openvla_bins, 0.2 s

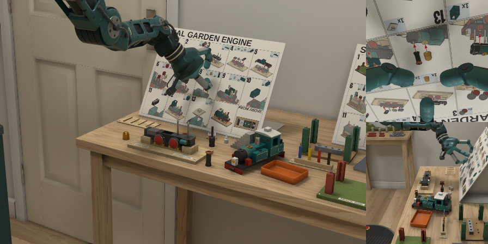R 63 -140 1827, 47 23 85, -43 -78 46, 36, tips 0 -26 137, 23 13 136, -23 13 136. Base. Camera 1433, 2 -94 -33

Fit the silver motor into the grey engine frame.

125 139 123 81 94 101 62 128 128 128 128 128 128 128 128 128 128 128 128
